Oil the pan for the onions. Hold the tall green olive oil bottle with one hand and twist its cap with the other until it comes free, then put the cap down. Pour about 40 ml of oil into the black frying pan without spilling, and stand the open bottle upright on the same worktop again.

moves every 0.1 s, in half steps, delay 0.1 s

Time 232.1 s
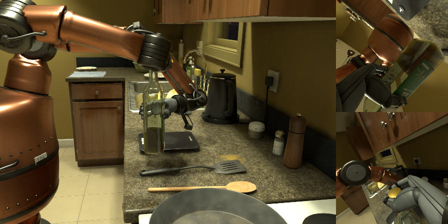C517 R487528466443531576580500560004t516528603i519547604m507544603r491536545e419500407 L489568462477500403597500477055t511496604i517429606m503428605r489428602e473512504

Rt498489501i500514501m501518501r500498506
Rt497488501i500511501m498518501
Rt497490501i500506501m498510501r500499507
Rt498499501m498501501 Lt502455487r500507500
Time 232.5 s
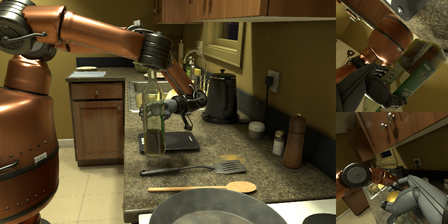C517 R487527466443531576580500560032t514517604i519559605m507562604r491534551e420501407 L489569462477500403597500477055t511496604i518429606m504428605r490427602e473512504

Rt499503500i501500500
R500500500500506500500t500496500i501508500m499506500 L497496501500496500500
R500500500498522499500r500500501 L497496501500482500500
R501498498497536498500i500507500m500506500 L494496501500468500500t503455487i499525495
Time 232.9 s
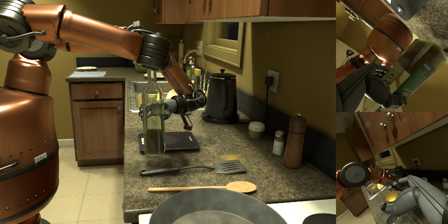C517 R488527466446531578582500557038t513514604i520564605m505565605r491534555e419500407 L489569462480500402598500480055t511496604i518429606m504428605r490427602e473512504

R499498497495546497500 L492496502500460500500
R500498500492550497500 L493496503500456500500
R501498498492556497500e455442445 L494498501500452500500
R501500498492554497500 L494498501500454500500e479464544
